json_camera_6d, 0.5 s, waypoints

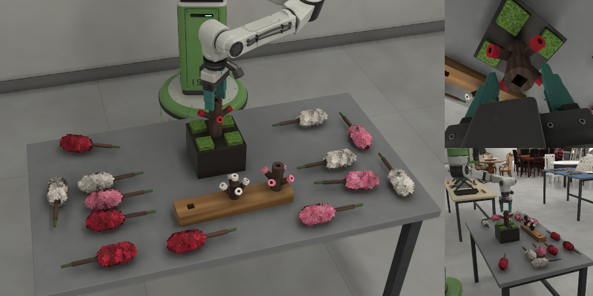R -21 -147 1855, 0 77 63, 48 -55 68, 62. Base. Camera 2005, 1 -77 -63
{"arm": {"position": [-0.021, -0.147, 1.855], "rotation": [-0.877, -0.305, 0.370, 0.480, -0.555, 0.680], "gripper": 0.062}, "base": [0.000, 0.000, 0.000]}

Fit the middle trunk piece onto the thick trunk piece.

{"arm": {"position": [0.015, -0.164, 1.800], "rotation": [-0.936, -0.223, 0.273, 0.352, -0.604, 0.715], "gripper": 0.056}, "base": [0.000, 0.000, 0.000]}
